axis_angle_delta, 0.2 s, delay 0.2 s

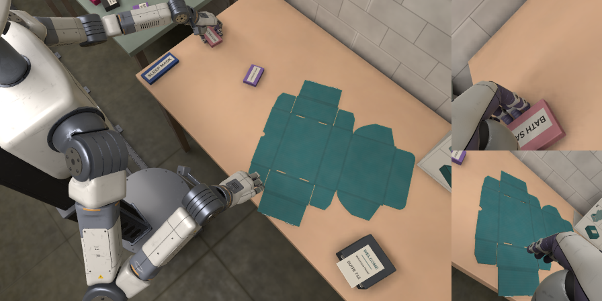R 277 -408 1020, 0 0 -100, 100 0 0, 96, tips 15 -12 123, 21 106 124, 4 106 125, -13 107 122, -28 104 102. L 677 215 815, 0 0 -100, -98 18 0, 55, tips 16 -18 124, 21 -92 128, 4 -84 126, -13 -84 122, -28 -87 109. Camera 140 -618 1933, 20 33 -92, 75 -66 -7

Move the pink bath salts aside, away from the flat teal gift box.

right position: 0.0 0.0 0.0
left position: 0.0 0.0 0.1; rotation: 0.09 0.99 0.14 0.2; gripper: 8.6; thumb: 0.0 2.2 0.0; index: 0.0 -0.9 -0.2; middle: 0.0 -1.5 -0.1; ring: 0.0 -1.2 0.0; little: 0.0 -1.1 -0.3
